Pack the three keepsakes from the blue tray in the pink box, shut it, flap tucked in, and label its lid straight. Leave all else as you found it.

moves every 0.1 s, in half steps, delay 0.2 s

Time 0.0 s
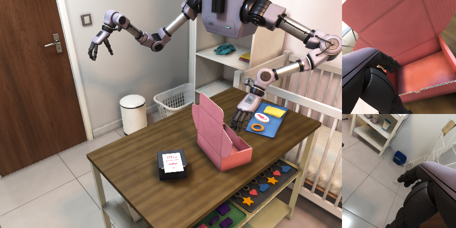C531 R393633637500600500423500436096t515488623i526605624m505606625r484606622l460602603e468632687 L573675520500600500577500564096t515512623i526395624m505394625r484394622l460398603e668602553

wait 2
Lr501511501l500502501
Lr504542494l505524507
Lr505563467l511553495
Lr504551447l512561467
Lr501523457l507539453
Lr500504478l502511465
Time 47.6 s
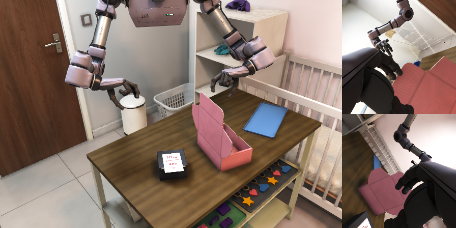C531 R449635501554582484574462555061t515509625i524585626m505584625r489540566l473538560e398624569 L546635520459586470591538487060t515491624i524415625m505415625r489460566l473462559e582619607

L491460508490530502500
L493472505493522502500
L496482505496516502500
hold
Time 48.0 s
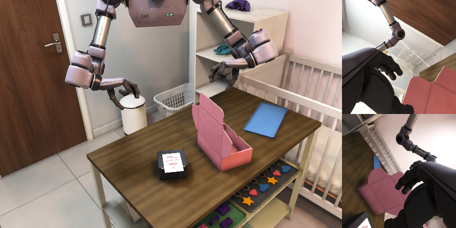C531 R449635501554582484574462555061t515509625i524585626m505584625r489540566l473538560e398624569 L544626522451583473585538463060t515491624i524415625m505415625r489460566l473462559e582617600

hold
hold
B500501499
B499505495
B499511490
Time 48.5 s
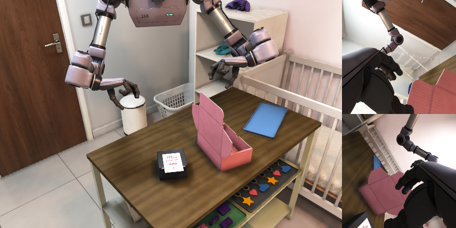C531 R449635501554582484574462555061t515509625i524585626m505584625r489540566l473538560e398624569 L544625523450583475583538458060t515491624i524415625m505415625r489460566l473462559e582616597

B498517485
B497523479
B497529474
B497534469
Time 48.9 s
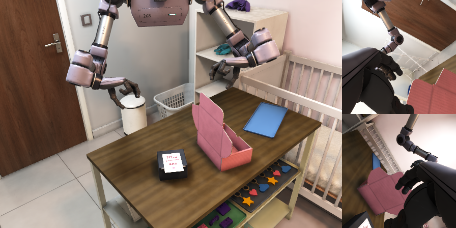C531 R449635503554582482576462553061t515509625i524585626m505584625r489540566l473538560e401624573 L545625522449583476581538456060t515491624i524415625m505415625r489460566l473462559e585616595

B496539465
B496544461
B496548457
B496551453
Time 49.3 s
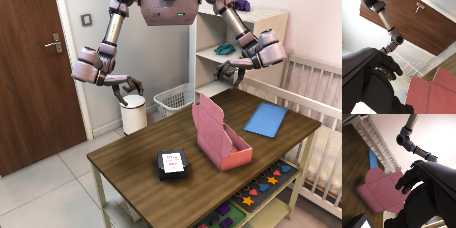C531 R452635509552582477580462546061t515509625i524585626m505584625r489540566l473538560e411624583 L549625519447583481577538449060t515491624i524415625m505415625r489460566l473462559e596616588

B495555449
R500500500 B495561445
B495562444
B496566440
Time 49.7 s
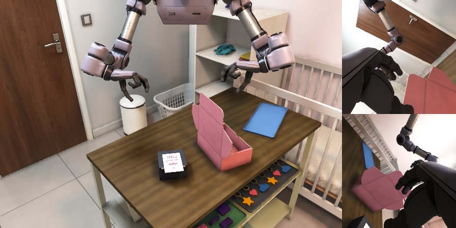C531 R458635518548583470586462534061t515509625i524585626m505584625r489540566l473538560e428624597 L555625513445583489569538438060t515491624i524415625m505415625r489460566l473462559e612616575

B496568438
B495570436
B495572435
B495572435
